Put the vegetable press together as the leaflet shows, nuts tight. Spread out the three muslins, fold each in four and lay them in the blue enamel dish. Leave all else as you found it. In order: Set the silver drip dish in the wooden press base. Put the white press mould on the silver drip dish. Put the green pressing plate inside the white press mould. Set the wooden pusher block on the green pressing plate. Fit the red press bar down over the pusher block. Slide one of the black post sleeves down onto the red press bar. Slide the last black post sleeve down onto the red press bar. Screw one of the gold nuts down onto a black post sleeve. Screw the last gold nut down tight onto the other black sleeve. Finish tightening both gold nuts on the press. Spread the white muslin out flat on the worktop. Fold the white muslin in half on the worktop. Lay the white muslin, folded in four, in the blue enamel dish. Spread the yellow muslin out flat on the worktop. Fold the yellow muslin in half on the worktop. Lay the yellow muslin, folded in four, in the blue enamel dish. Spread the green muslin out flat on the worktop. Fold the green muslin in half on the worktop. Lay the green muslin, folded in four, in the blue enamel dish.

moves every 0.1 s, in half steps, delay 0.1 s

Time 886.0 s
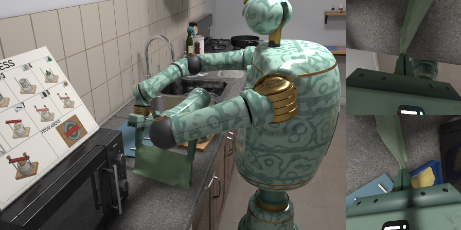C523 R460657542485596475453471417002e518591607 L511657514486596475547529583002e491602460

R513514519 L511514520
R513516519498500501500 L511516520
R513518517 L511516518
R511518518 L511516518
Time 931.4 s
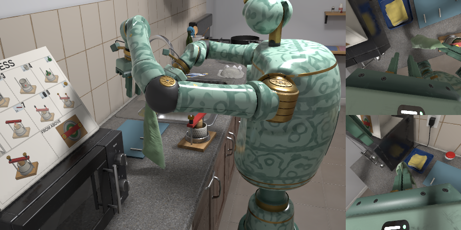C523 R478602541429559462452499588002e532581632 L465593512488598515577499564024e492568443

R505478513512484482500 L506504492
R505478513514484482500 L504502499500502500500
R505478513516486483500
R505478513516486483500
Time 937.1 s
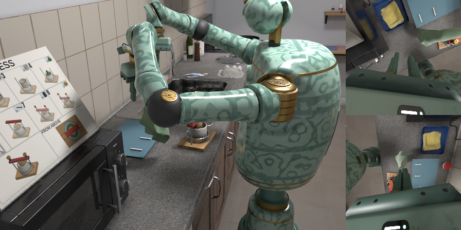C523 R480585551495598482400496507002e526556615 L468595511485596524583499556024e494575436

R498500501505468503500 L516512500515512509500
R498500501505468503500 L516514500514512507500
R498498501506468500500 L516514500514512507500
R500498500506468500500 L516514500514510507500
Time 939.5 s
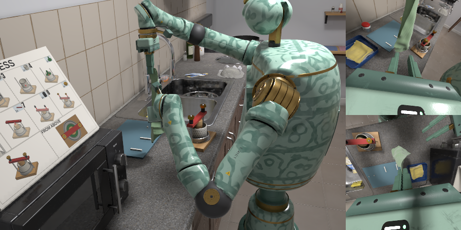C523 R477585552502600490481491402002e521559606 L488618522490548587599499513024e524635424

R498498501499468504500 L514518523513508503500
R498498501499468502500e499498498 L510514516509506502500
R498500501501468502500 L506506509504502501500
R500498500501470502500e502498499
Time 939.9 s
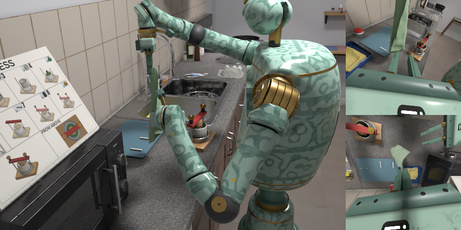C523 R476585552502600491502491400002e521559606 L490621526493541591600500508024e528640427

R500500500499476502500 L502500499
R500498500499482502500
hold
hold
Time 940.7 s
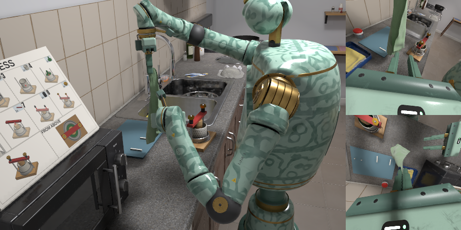C523 R476585552502600491521491403002e521560606 L490622526493541591600500508024e528640427

hold
hold
hold
hold
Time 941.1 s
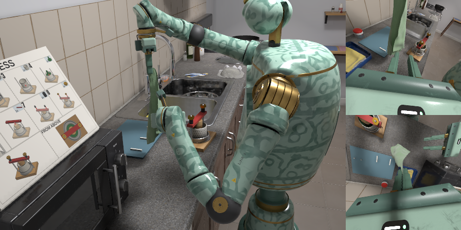C523 R475585552502600491522491403002e521560605 L490622526493541591600500508024e528640427

hold
hold
R502498501500498500500 L499500502500502500500
R502498501500494500500e502492501 L497502505500504500500
R502500499500488500500e504488501 L496504509500506500500
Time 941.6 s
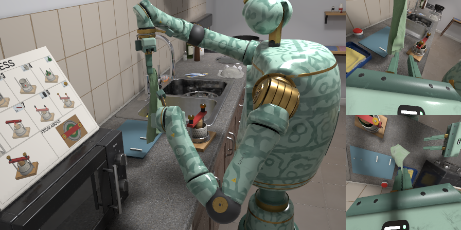C523 R476585552502600491522491403002e521560605 L490622526493541591600500507024e528640427

R502500499500484500500 L497506511500508500500
R500498500500482500500 L495508512500508500500
R500498500500484500500 L494506510501508502497
R500500500500484500500e502498499 L495506512500508500497
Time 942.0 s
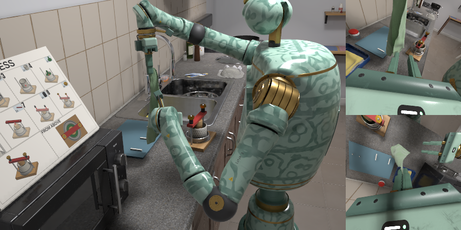C523 R476585552503600491532491406002e521559605 L489623529498541591600500502024e526640430

R502500499501484502500 L495506512500508500500
R502498499501484502500 L495506512500508500500
R502498499500484500500 L494508510500506500500
R500498500500482500500e501494498 L494506510500506500500
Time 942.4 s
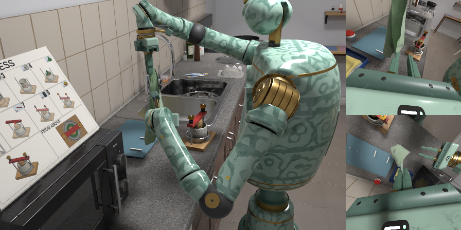C523 R476585552504600492545491411002e521559604 L488625531504540591600500496021e523640433

R500498500500482500500 L495506512500508500500
R502498499500484500500e501492498 L495506512500508500500
R502500499500484500500 L494508510500508500500
R500500500500484500500 L494506510500508500500
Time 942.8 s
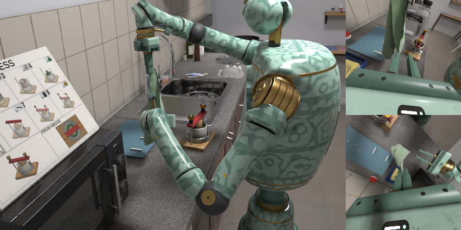C523 R476585552505600493554491416002e521557604 L486626533509540591600500491021e522640435

R500500500500484500500 L494506510500506500500
R500500500500486500500 L496506509500506500500
R502498499500490500500 L498504507
hold
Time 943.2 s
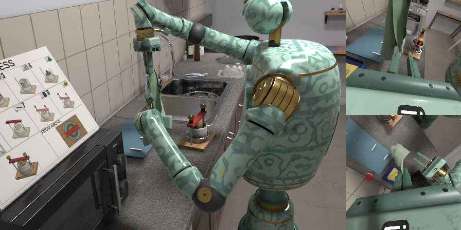C523 R475585552506600493563491423002e520558603 L485628535514540591599499485021e520639438

hold
R502500499
hold
hold
hold
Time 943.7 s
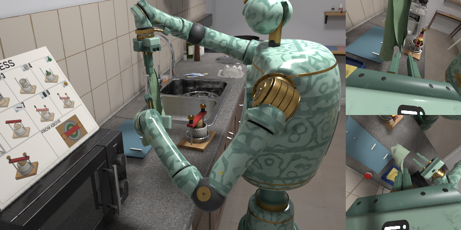C523 R476585552506600493565491424002e520558603 L485628536514540590599500485021e520639438

hold
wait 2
L501500504
L504502509501500502497
L506506515e502510516
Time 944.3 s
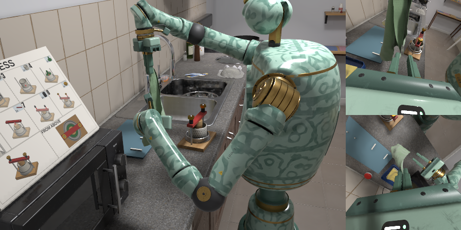C523 R475585552506600493565491424002e520558603 L485628536514540590599500485021e520639439

L507508521e501510520
L507508521498500501500e501508518
L507506521
L507508521
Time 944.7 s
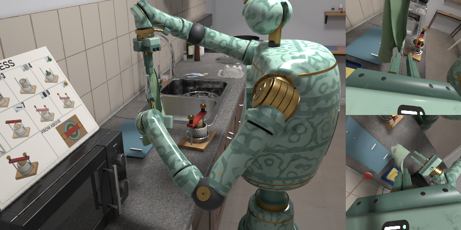C523 R475585552506600493565491424002e520558603 L486630540514540590599500485018e520641442

L507508521
L507508521
L507508519
L506506515
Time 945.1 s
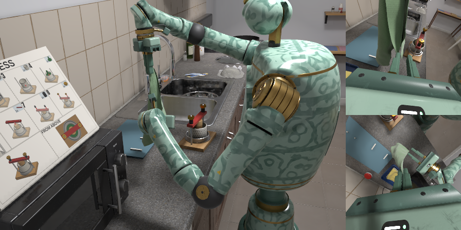C523 R475585552506600493565491424002e520558603 L488632545514541590599500485018e520643446

L505504511
L502502506
L501500502
hold
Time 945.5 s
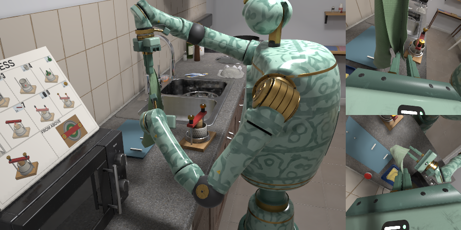C523 R476585552506600493565491424002e520558603 L488633547514541590599500485018e521643447

hold
hold
hold
hold
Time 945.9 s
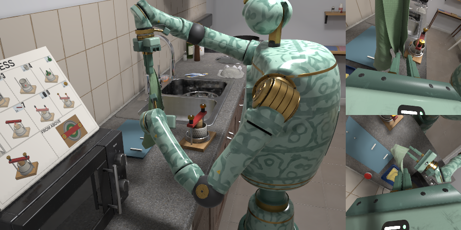C523 R476585552506600493565491424002e520558603 L488633547514541590599500485018e520643447

L502500499500500500497
hold
hold
hold
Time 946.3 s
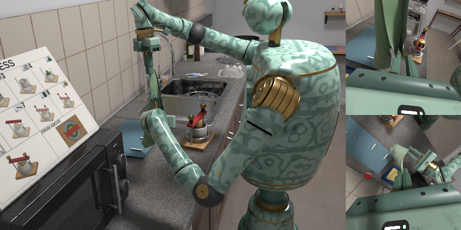C523 R476585552506600493565491424002e520558603 L488633547514541590599500485015e521643447

hold
hold
hold
hold
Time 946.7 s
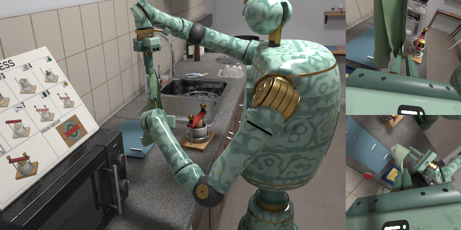C523 R475585552506600493565491424002e520558603 L488633547514541590599500485015e521643447

hold
hold
hold
L499500504
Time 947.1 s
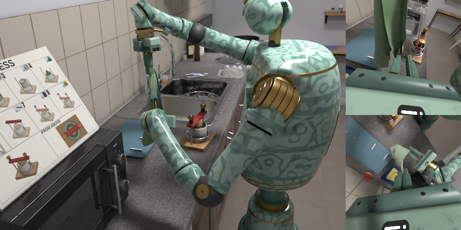C523 R475585552506600493565491424002e520558603 L488633547514541590599500485015e521643447

L500502508
L501502510
L500502508
hold
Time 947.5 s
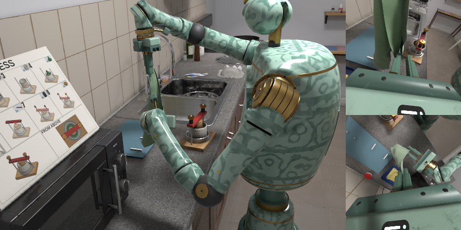C523 R475585552506600493565491424002e520558603 L488633548514541590599500485015e520643448

L501500502
L502500501500500500485
L502500499
hold
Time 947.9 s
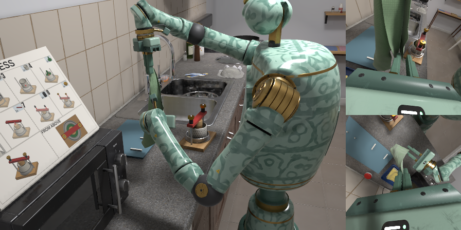C523 R475585552506600493565491424002e520558603 L488633549514541590599500485007e520643449

hold
hold
hold
hold
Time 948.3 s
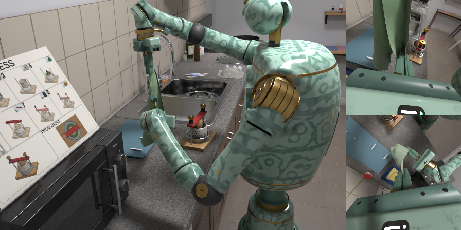C523 R475585552506600493565491424002e520558603 L488634549514541590599500485002e520643449

hold
hold
hold
hold
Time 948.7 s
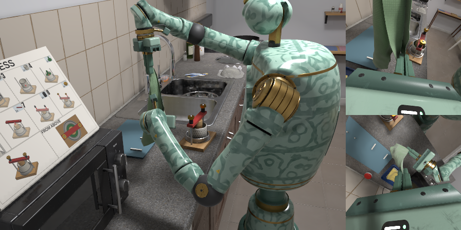C523 R476585552506600493565491424002e520558603 L488634549514541590599500485002e520643449

hold
hold
hold
hold
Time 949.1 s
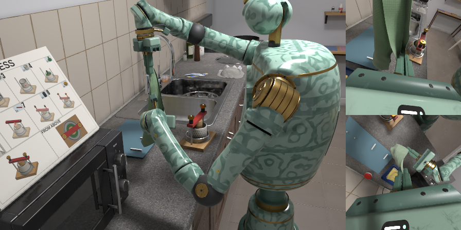C523 R476585552506600493565491424002e520558603 L488634549514541590599500485002e520643449

hold
hold
R501498502500506500500 L499494498496500501500
R501498504500516500500 L497488497495502503500
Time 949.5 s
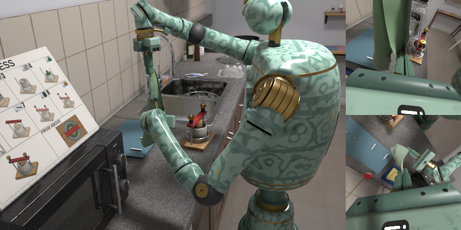C523 R476585552506600493564491424002e520558603 L488634549514541590599500485002e520643449

R502500508500526500500 L494482493493502504500
R503500510498532501500 L492478492488502503500
R501500510498534499500 L491474490486502504500
R503500510498534499500 L491476490487502505500
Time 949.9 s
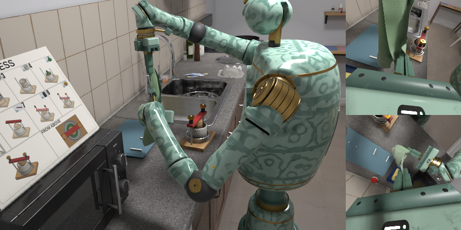C523 R476585554504600491545490411002e522557606 L486629547514549586599502483002e514637448

R501500510498536501500 L491476490489504505500
R501500510498538501500 L491476490486504504500
R503502510498536499500 L489476490486502504500
R503502510498536499500 L489476488485502506500
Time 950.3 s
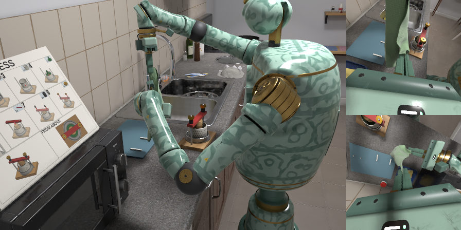C523 R476586556502599489523489403002e523556609 L484625545514556582598503481002e509632447

R503502510498536499500 L489480488485504506500
R501502510498536499500 L487482489485504506500
R501502510498536501500 L487484491485502506500e479468507
R500502508498536501500 L487484491487502505500
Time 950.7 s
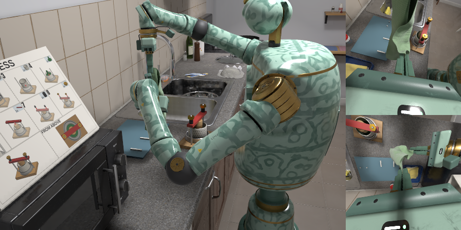C523 R476586558500599487497487401002e525555613 L481621543513565575597505478002e502623447

R503504510498536501500 L487484491487502507500
R503506510498536501500 L487486489486502508500
R501506510498536501500 L487488489486502510500
R501508510498536501500e514490515 L485488491486502510500
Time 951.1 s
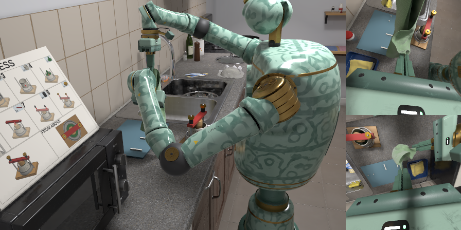C523 R476587560495599486471485405002e528554617 L478618541511573567597508476002e498617448

R501510510499534502500 L485488491487502507500
R501512510497534503500 L485486491487502507500
R501516510497536503500 L485488491486502510500
R501518510496538501500 L483490492486502510500
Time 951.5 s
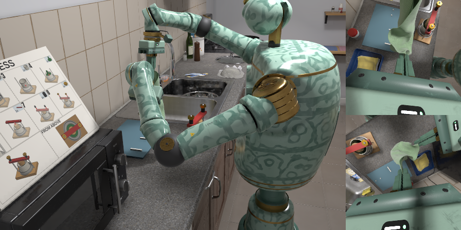C523 R475591563489599486445483418002e531553621 L474615539506581559596512474002e494608450

R500516508498536501500 L483490492487502507500
R501518510499534502500 L483490492487502507500
R501518510499534502500 L483492492486504510500
R501520510496536501500 L484492494486504510500
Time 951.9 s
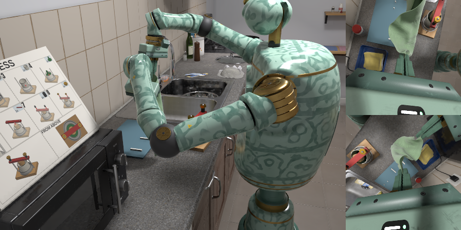C523 R475594564485598488428481433002e532553623 L471614537503585552595514471002e493604451

R501520510496536501500 L484494494488502509500
R500520508499536502500 L483496492488502509500
R500518508499536502500 L483500490488502509500
R500516508499536502500 L481498491488502509500
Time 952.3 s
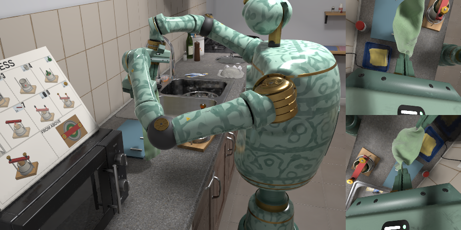C523 R475599566481598491413479456002e534553625 L467613536498590543593518467002e491598453

R500516508499534502500 L481500492488502509500
R500516508501536504500 L482500494488502511500
R500516508501536504500 L482500494488502511500
R502518508501536504500 L481500492488504511500
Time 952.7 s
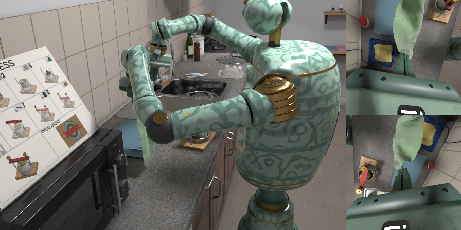C523 R475602568477597496405476480002e535552626 L463613534492593535591521464002e490595455

R500518508501534504500e503486495 L480498493488504511500
R500518508501536504500e502484493 L480500493488502511500
R500516506499536502500e500488492 L480500495488502511500
R500518508499536502500 L480500495488504511500
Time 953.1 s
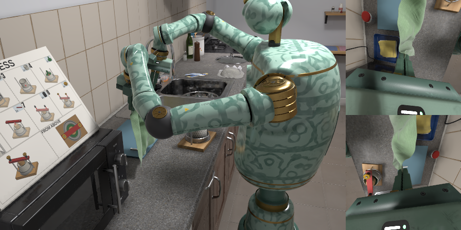C523 R474607570474596503404473509002e535549625 L458613533485595527588525460002e490592457

R500518508501536504500 L480500495488504511500
R502518506501534504500 L480500495490504511500
R502520506501536504500 L478500493491502513500
R502518506501534502500 L478500493488502511500
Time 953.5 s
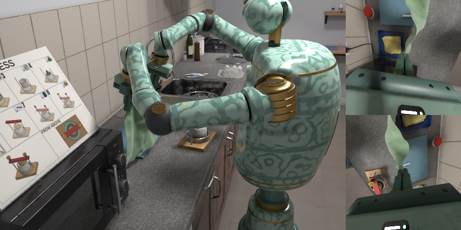C523 R474611572473596510409471530002e535548623 L454614532479595521585529456002e489591459

R502514506501528502500 L484500496490502509500e500502515
R501510504501520502500 L489500499494502508500
R501504502501510502500
hold
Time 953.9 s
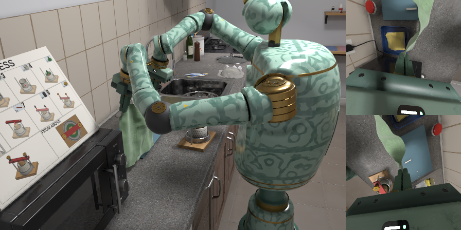C523 R474614573473595515417469547002e534546620 L451614531473595515582531453002e489591462

hold
R502500499
hold
hold
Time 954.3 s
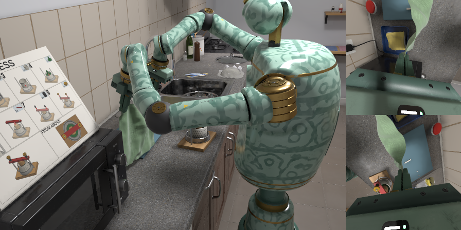C523 R474614573473595515417469547002e534546620 L451614531473595515582531453002e489591462

hold
hold
L500498500
hold
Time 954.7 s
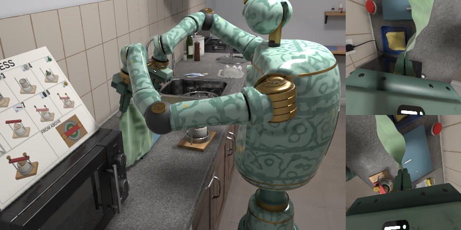C523 R474614573473595515417469547002e534546620 L451614531473595515582531453002e489591462

hold
hold
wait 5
R502498501
R503498505
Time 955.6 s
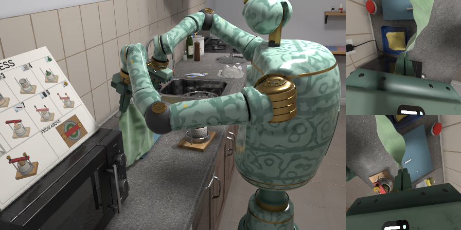C523 R474614573473595515417469547002e534546620 L450614531473595515582531453002e489591462

R506500507
R506500509
R506498509
R506498509
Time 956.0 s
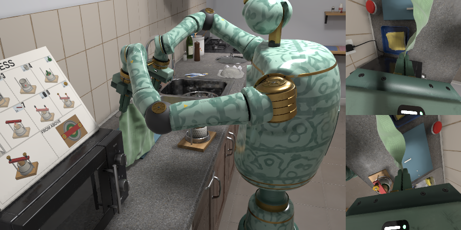C523 R475614575473595515417469547002e535546621 L450614531473595515582531453002e489591462

R506500507
R506500507
R506498509
R506498509
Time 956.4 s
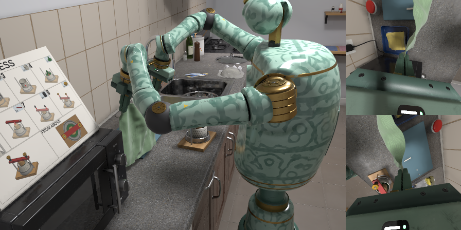C523 R476614576473595515417469547002e536546623 L450614531473595515582531453002e489591462

R504498509
R504500507
R506500507
R506498507
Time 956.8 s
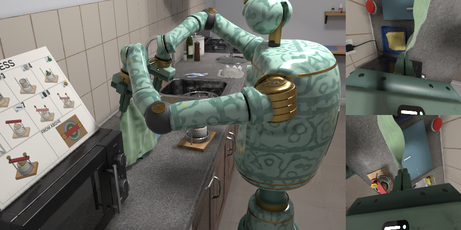C523 R477614578473595515417469547002e537547625 L450614531473595515582531453002e489591462

R506498509
R506500509
R506500509
R506498507
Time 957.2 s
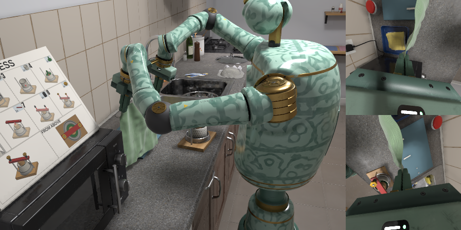C523 R478614580473595515417469547002e538547626 L451614531473595515582531453002e489591462

R506498507
R506500509
R506500509
R506500509
